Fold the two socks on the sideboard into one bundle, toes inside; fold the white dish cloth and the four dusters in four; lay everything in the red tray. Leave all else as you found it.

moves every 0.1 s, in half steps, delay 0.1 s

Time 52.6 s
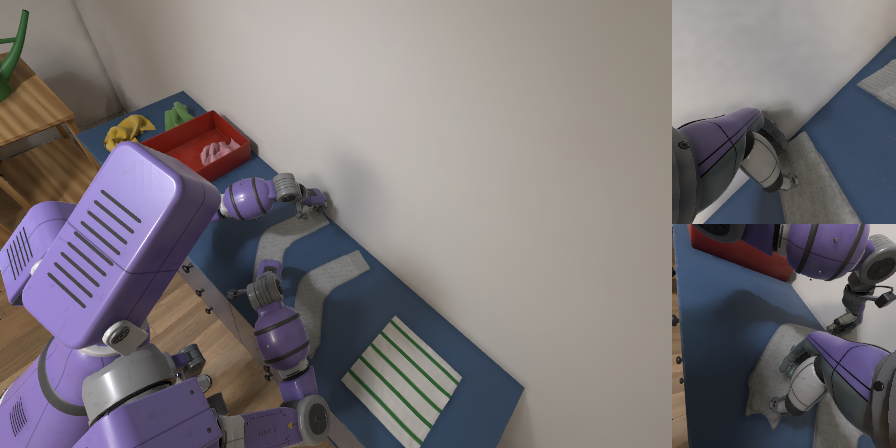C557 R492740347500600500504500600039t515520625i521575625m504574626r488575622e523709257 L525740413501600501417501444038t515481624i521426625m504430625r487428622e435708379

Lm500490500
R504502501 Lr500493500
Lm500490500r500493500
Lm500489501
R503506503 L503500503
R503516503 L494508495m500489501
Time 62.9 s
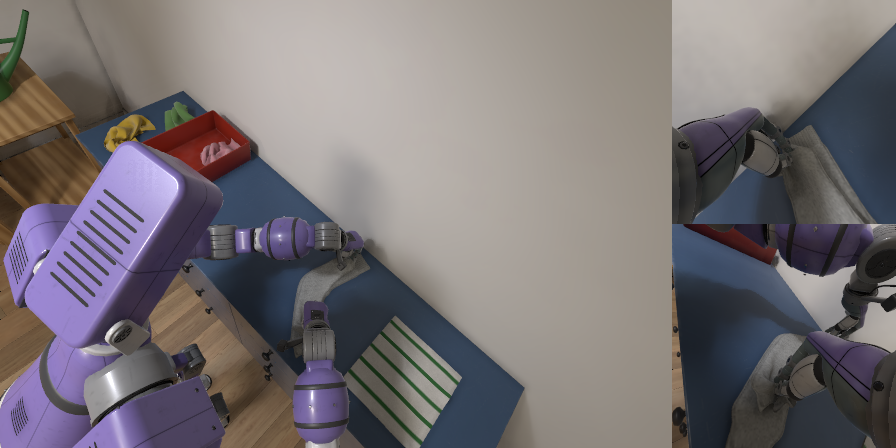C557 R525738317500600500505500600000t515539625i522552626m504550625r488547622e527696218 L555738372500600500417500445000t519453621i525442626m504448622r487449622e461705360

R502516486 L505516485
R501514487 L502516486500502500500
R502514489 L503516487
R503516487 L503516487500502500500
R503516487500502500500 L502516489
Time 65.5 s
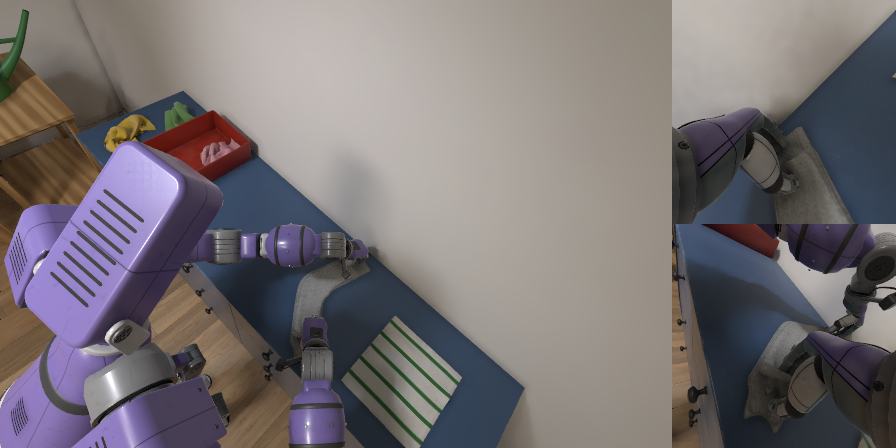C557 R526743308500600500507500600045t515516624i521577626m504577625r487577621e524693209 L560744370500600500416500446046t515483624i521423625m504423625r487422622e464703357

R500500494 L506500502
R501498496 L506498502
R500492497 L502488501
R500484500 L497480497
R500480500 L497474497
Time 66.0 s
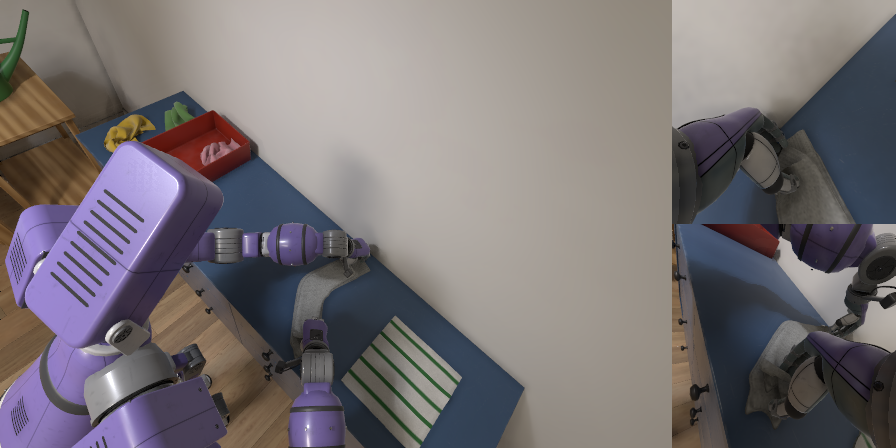C557 R526742307500600500507500600045t515516624i521577626m504577625r487577621e524692208 L561742370500600500416500446046t515483624i521423625m504423625r487422622e465702357

R500482500 L497474497
R500482500 L497474497
R500482500 L492474501
R500488500 L467478514500502500500
L441484528500504500500
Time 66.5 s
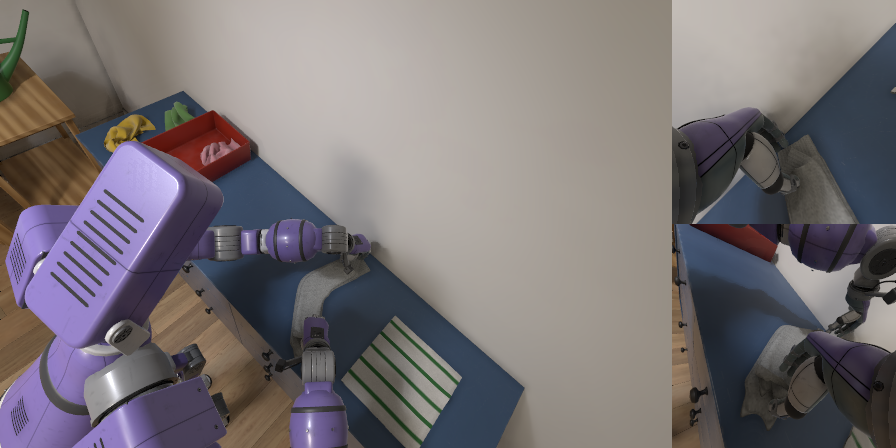C557 R526737307500600500507500600045t515516624i521577626m504577625r487577621e525690208 L557734371500600500415500447046t515483624i521423625m504423625r487422622e463703360

L429486533499506502500
L426486534499506502500
L429488533e439518543
L429488533500504500500
L426486534499506502500
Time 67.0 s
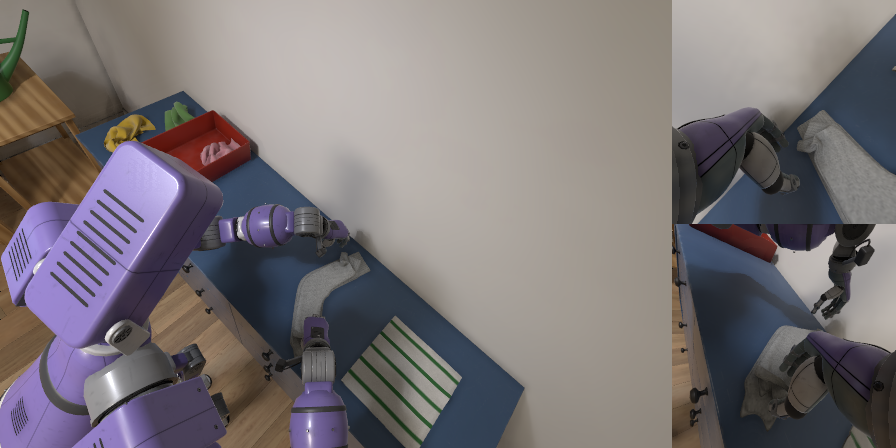C557 R526737307500600500507500600045t515516624i521577626m504577625r487577621e525690208 L540731379501600500413501450046t515483624i521423625m504423625r487422622e450709369

L425486535499506502500
L425486535
L426486534499504502500
L426486534500506503500
L427486535
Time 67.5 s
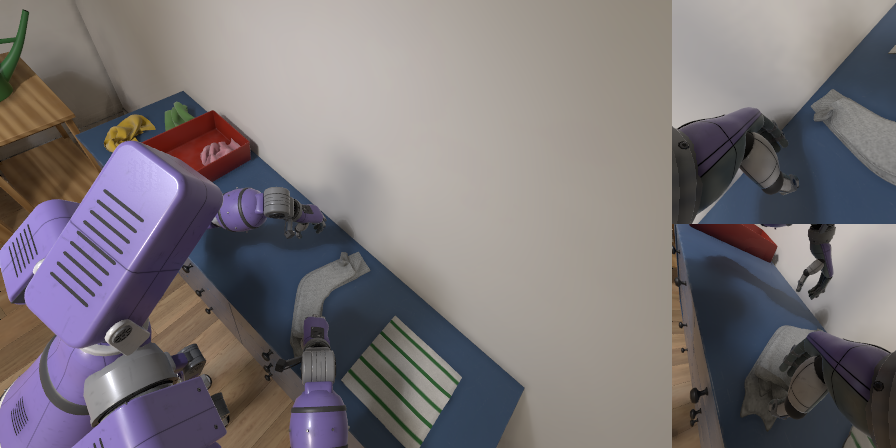C557 R526737307500600500507500600045t515516624i521577626m504577625r487577621e524690208 L518726389500600500411500455046t515483624i521423625m504423625r487422622e429711379

L427486535499504502500
L431486530499504502500
L457490519500504500500
L486498507
hold
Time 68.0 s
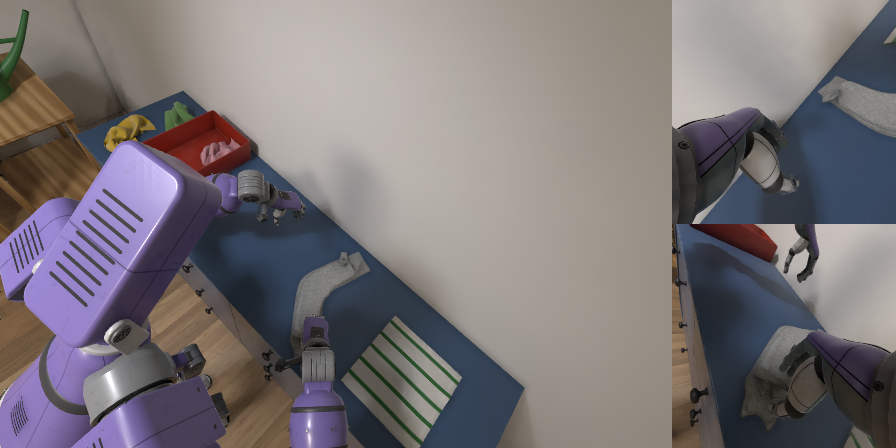C557 R525737307500600500507500600045t515516624i521577626m504577625r487577621e524690208 L504723395500600500409501458046t515483624i521423625m504423625r487422622e416711383

hold
R500510500t500498501i500503500m500503500r500503500
R499520502t500495501i500506500m500506500r500505500
R499526502m500505500
R502524501t500497500
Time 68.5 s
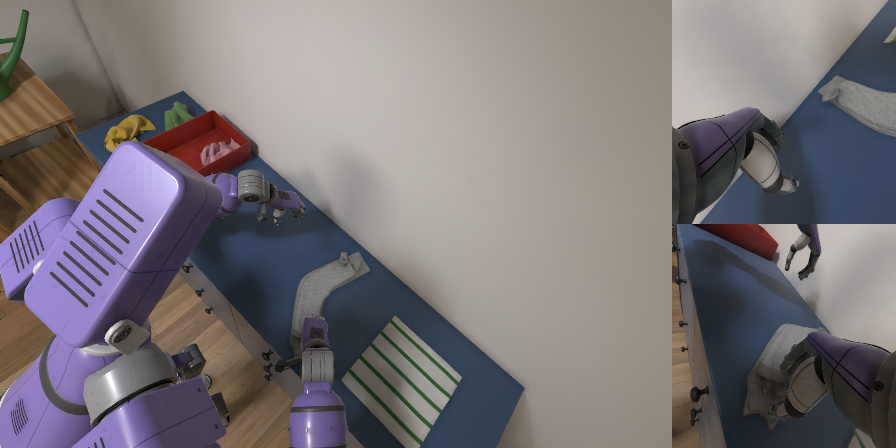C557 R525740307500600500507500600052t515513625i521581626m504581625r487581621e524691208 L504724395500600500409500458046t515483624i521423625m504423625r487422622e416710383

R502520501
R499516502
R500512500
R500512500
R500508500
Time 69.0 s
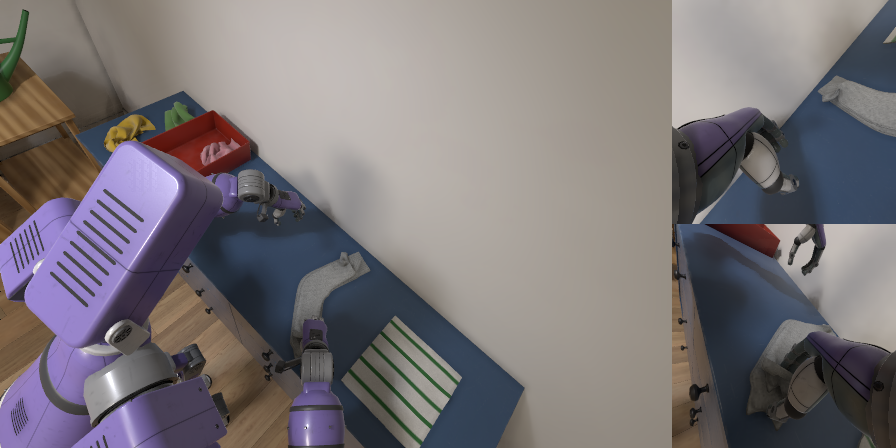C557 R526745307500600500507500600056t515511625i521582626m504582625r487582621e523693209 L504724395500600500409500458046t515483624i521423625m504423625r487422622e416710383

L500500500
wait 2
R500506500t500506500i500495500m500495501r500495500
R500506503
R502506504i500495500m500495500r500495500
R500506503t500504500i500495500m500495500r500495500
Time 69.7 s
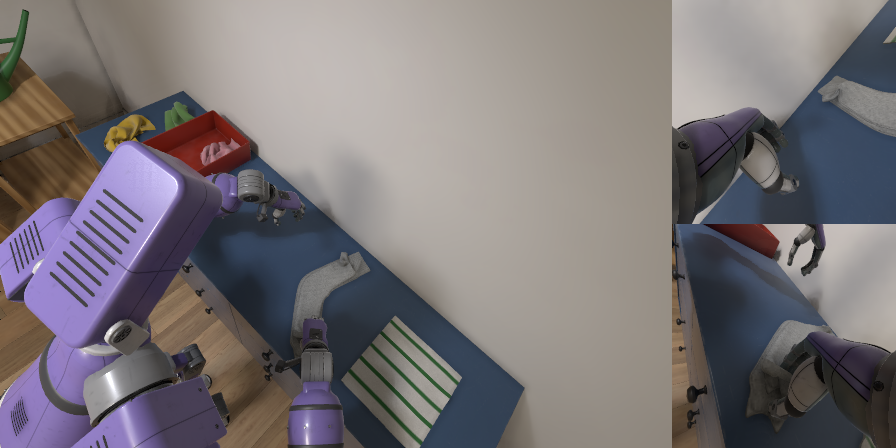C557 R526745308500600501507499600047t515516625i521578626m504578626r487578621e523694209 L504724395500600500409500458046t515483624i521423625m504423625r487422622e416710383

R500506503t500504500i500495500m500495500r500495500
R500506503t500504500i500494500m500495500r500495500
R500506503t500505500i500494500m500495500r500495500
R500506503t500505500i500494500m500495500r500495500
R502506504t500505500i500494500m500495501r500496500
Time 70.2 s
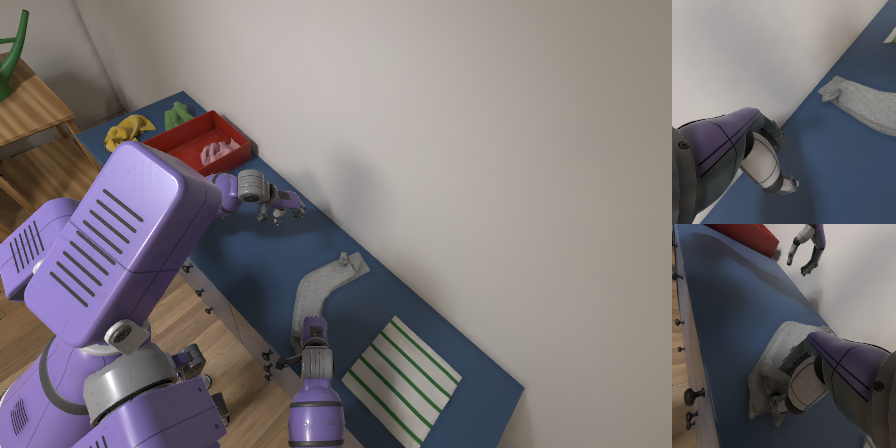C557 R526745310500600501507499600035t515521625i521571626m504571625r487571621e523695210 L504724395500600500409500458046t515483624i521423625m504423625r487422622e416710383

R502506504t500506500i500494500m500495501r500496500
R500506503t500506500i500494500m500495500r500496500
R500506503t500506500i500494500m500494500r500496500
R500506503t500506500i500494500m500495500r500496500
R499506504t500506500i500494500m500495500r500496500
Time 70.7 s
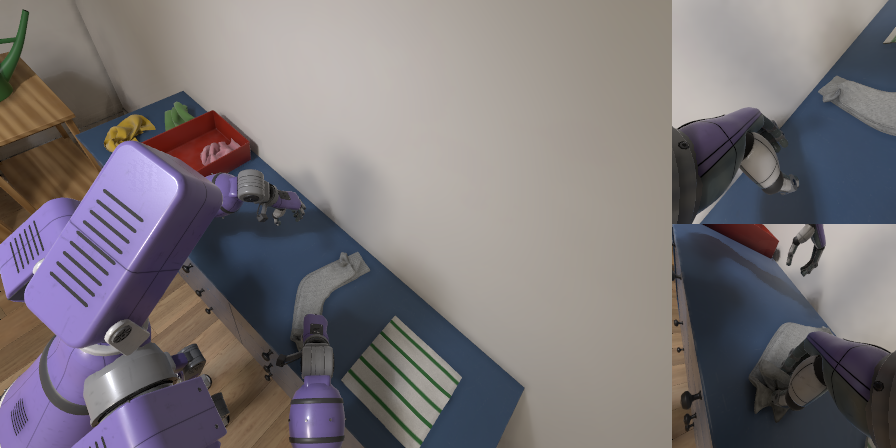C557 R526745311500600501507499600018t515529625i521563626m504563625r487564621e524696212 L504724395500600500409500458046t515483624i521423625m504423625r487422622e416710383

R499506504t500506500i500494500m500495500r500496500
R500506503t500507499i500494499m500495500r500496500
R500506503t500507499i500494499m500495500r500495500
R500506503t500507499i500494500m500495500r500495500
R502506504m500495500r500495500
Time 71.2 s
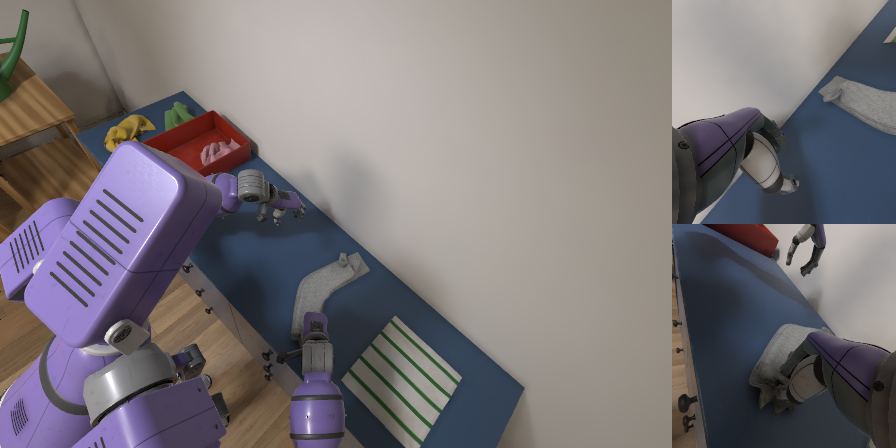C557 R526745313500600501507499600003t515536625i521555626m504555625r487557621e524697214 L504724395500600500409500458046t515483624i521423625m504423625r487422622e416710383

R500506506t500502499i500494499m500495500r500495500
Ri500494498m500495500r500495500
Rm500494500r500495500
Rt501513497m500498499r500495500
Rt503526491i498489495m501496497
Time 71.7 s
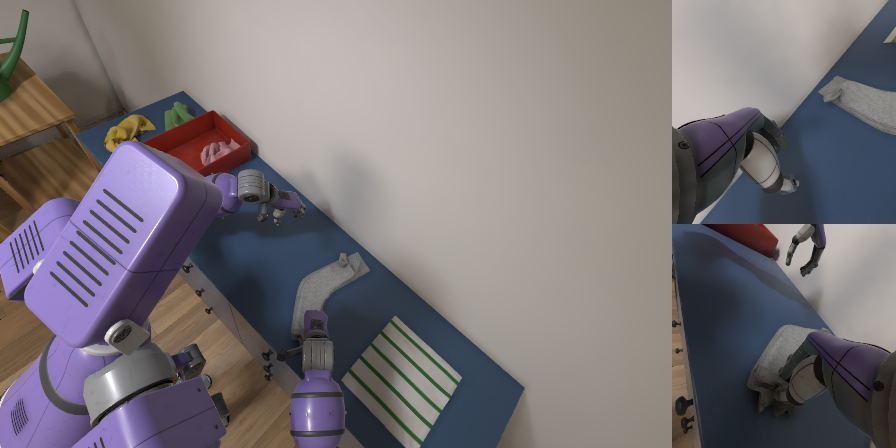C557 R526745314500600501507499600002t514533625i521551625m504549626r487550622e524697215 L504724395500600500409500458046t515483624i521423625m504423625r487422622e416710383

Rt505538483i498482491m501493494
Rt505539480i498479489m501490494
Ri499479490
hold
Rt505538481
hold
R500502500
R502492504
R501484508
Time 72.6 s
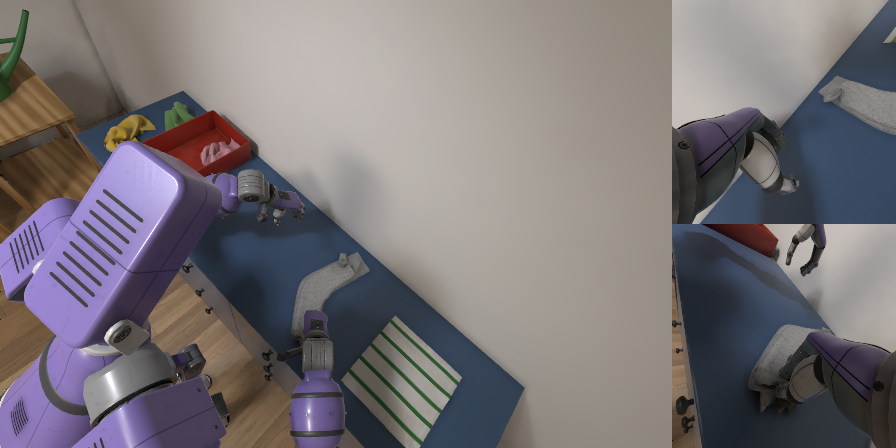C557 R526745314500600500507500600001t514536625i521551626m504552625r487547622e524697215 L504724395500600500409500458046t515483624i521423625m504423625r487422622e416710383

R502478510
R502476510
R501476508
R499476513
R503480515500502500500
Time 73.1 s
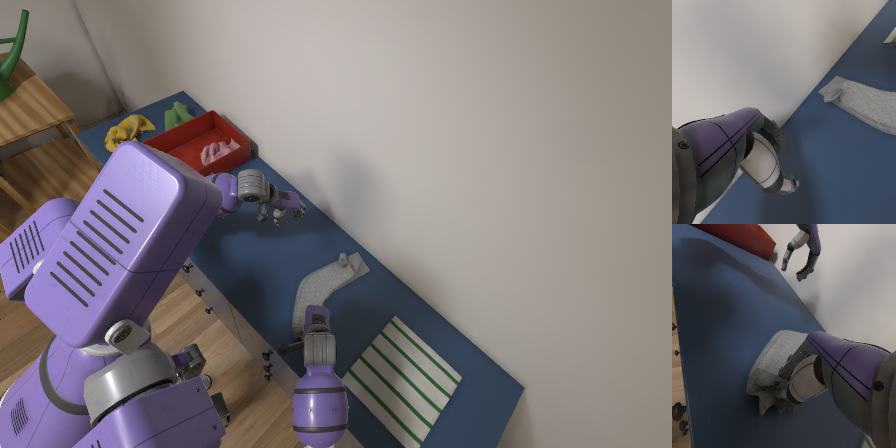C557 R526739316500600500507500600000t514536625i521551626m504552625r487547622e526696217 L504724395500600500409500458046t515483624i521423625m504423625r487422622e416710383

R503482518
R503482518500504500500
R503482518500504500500e510494519
R504482517500504500500
R501484517
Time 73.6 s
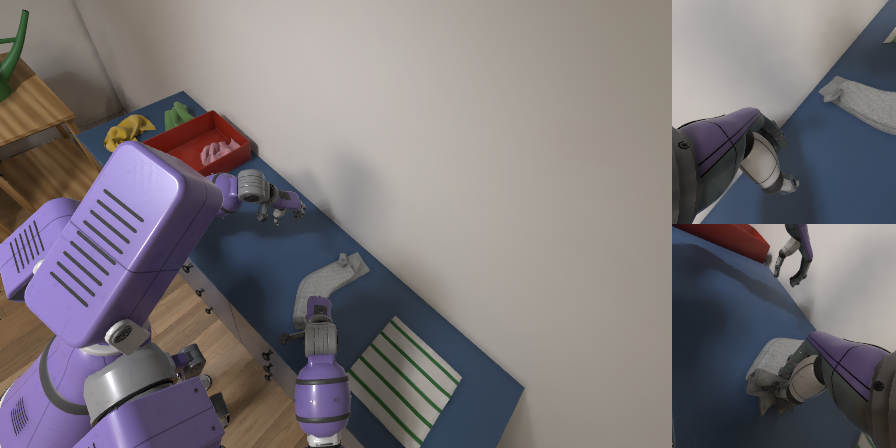C557 R527733321500600500510500600000t514536625i521551626m504552625r487547622e529696224 L504723395500600500409500457046t515483624i521423625m504423625r487422622e416710383

R501484517500504500500
R503486518
R504490522500504500500
R504494522500506500500
R505494525500506500500
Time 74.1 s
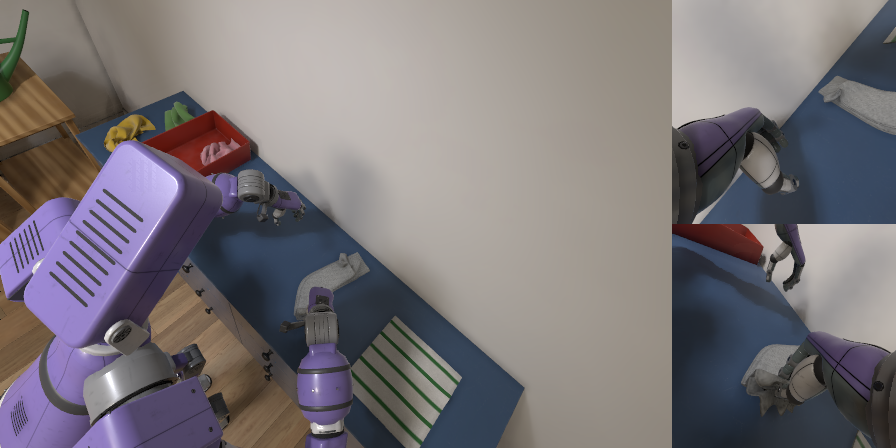C557 R528730326500600500513500599000t514536625i521551626m504552625r487547622e530696228 L504724395500600500409500458046t515483624i521423625m504423625r487422622e416710383

R506494524500506500500
R506494524500506500500
R504494522500506500500
R503494524501506498500
R503496518
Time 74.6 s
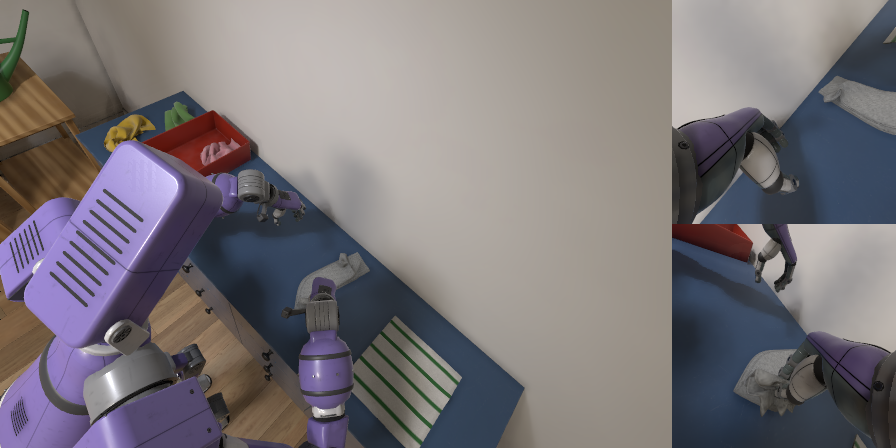C557 R529728332499600500518500598000t514536625i521551626m504552625r487547622e531697236 L504724395500600500409500458046t515483624i521423625m504423625r487422622e416710383

R501498508500502500500
hold
hold
hold
hold
R506502511500504500500
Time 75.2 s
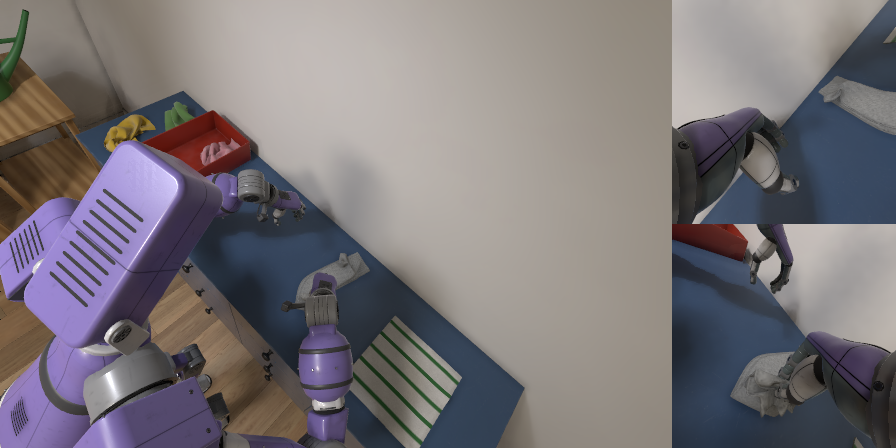C557 R529728335500600500520500598000t514536625i521551626m504552625r487547622e531697238 L504724395500600500409500458046t515483624i521423625m504423625r487422622e416710383

R510506522500506500500
R509506526500508500500
R509506526500508500500
R509506526500508500500
R510506528498508499500
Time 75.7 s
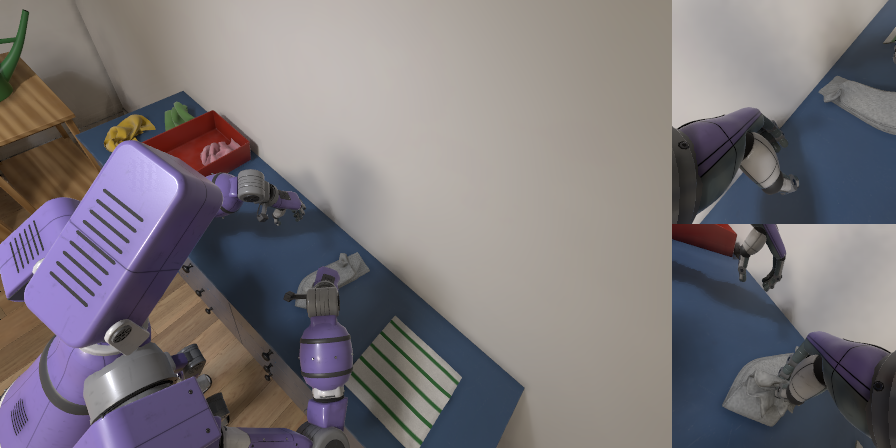C557 R532729341499600500527500596000t514536625i521551626m504552625r487547622e531699245 L504724395500600500409500458046t515483624i521423625m504423625r487422622e416710383

R510506528498508499500
R509508526501508498500
R509512523501510498500
R509516521500510500500
R509518521500508500500
